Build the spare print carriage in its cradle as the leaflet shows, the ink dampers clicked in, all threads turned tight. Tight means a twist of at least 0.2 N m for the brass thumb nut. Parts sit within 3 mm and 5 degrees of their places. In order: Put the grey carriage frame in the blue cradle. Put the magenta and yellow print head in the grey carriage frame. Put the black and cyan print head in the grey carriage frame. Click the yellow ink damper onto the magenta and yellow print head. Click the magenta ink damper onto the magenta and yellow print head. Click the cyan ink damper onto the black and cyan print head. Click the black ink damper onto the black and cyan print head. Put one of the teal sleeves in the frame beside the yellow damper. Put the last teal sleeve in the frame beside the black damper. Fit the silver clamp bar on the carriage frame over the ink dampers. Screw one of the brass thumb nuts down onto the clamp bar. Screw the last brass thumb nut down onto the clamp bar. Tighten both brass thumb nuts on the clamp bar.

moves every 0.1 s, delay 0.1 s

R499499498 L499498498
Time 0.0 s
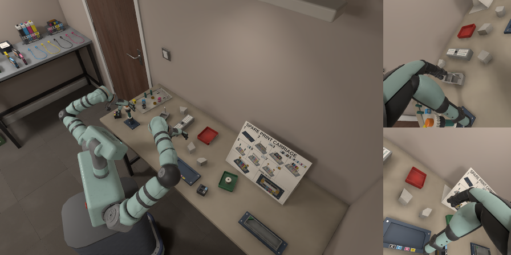C547 R477757462500600500590500544081t513490603i518589604m503590605e475710378 L394766525500600500410500457081t513510603i518411604m503410605e309757510

L492498501e498508499
R500498499 L480498507e494517495
L468498512e489521489
L461499514
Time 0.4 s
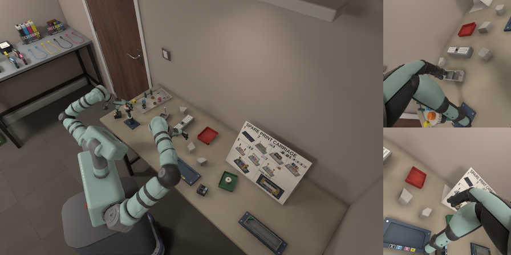C547 R477757462500600500590500543081t513490603i518589604m503590605e475710378 L386766529500600500410500457081t513510603i518411604m503410605e306764507

L462498513
L469498510
L481498505
L493498501
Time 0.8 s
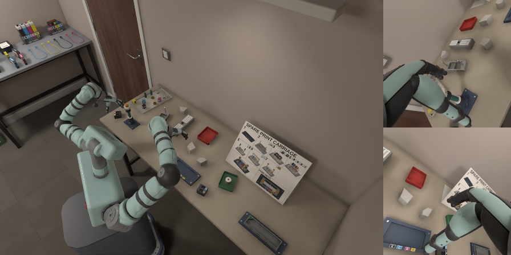C547 R477757462500600500590500543081t513490603i518589604m503590605e475710378 L373766534501600500410500457081t513510603i518411604m503410605e302768501

hold
hold
hold
hold
hold
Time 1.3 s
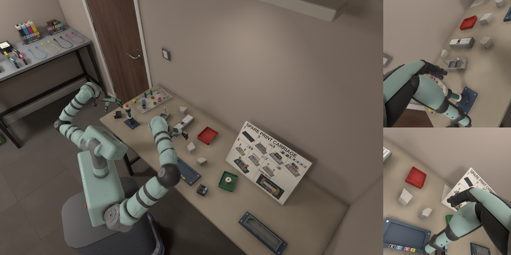C547 R477757462500600500590500543081t513490603i518589604m503590605e475710378 L373766534500600500410500457081t513510603i518411604m503410605e301768500

L499497498
hold
L499497498
hold
hold
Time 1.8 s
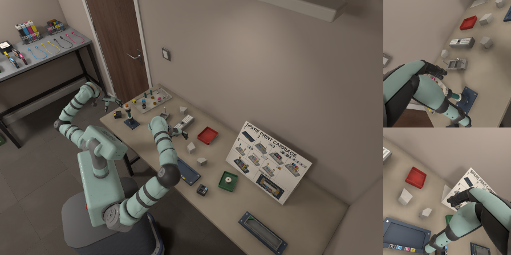C547 R477757462500600500590500543081t513490603i518589604m503590605e475710378 L373765534500600500410500457081t513510603i518411604m503410605e301768500

hold
B500504503
B499511509
B499520516
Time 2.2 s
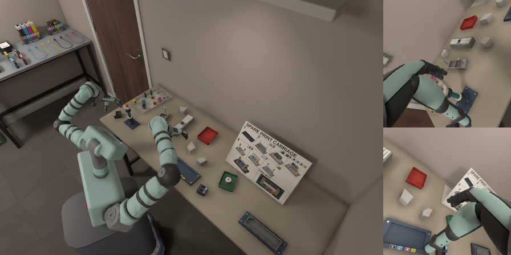C547 R476757464500600500590500545081t513490603i518589604m503590605e474710382 L371764534500600500410500456081t513510603i518411604m503410605e299768501

L497501502 B498529524
B497537531
B496544537
B495551542
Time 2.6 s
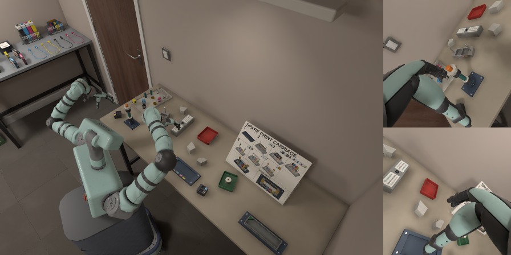C547 R461757487500600500585500553081t513490603i518589604m503590605e467710404 L350765547500600500415500448081t513510603i518411604m503410605e282768507

B494556546
B494560550
B494564554
B493566555
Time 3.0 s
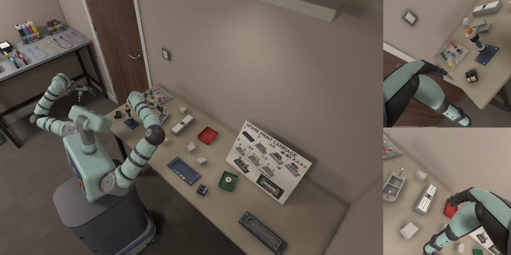C547 R431757521500600500576500565081t513490603i518589604m503590605e450710440 L312765564500600500424500435081t513510603i518411604m503410605e251768513

B493567555
R499498497 B493566555
B493564554
B494562551
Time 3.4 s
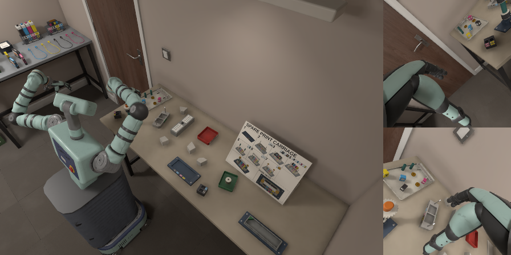C547 R392757553500600499564500577081t513490603i518589604m503590605e426710476 L268765575500600500436500423081t513510603i518411604m503410605e217768515

B494558547
B495552543
B496546539
B497538533
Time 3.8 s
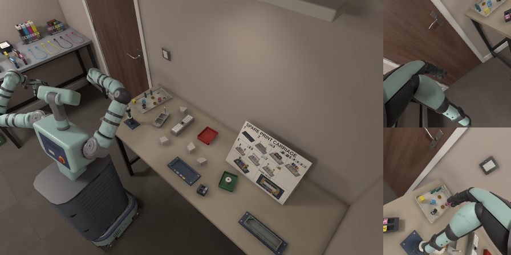C547 R358757574500600500553500585081t513490603i518589604m503590605e402710502 L232765579500600500447500415081t513510603i518411604m503410605e190768512

B497530525
B498522518
B499514511
hold
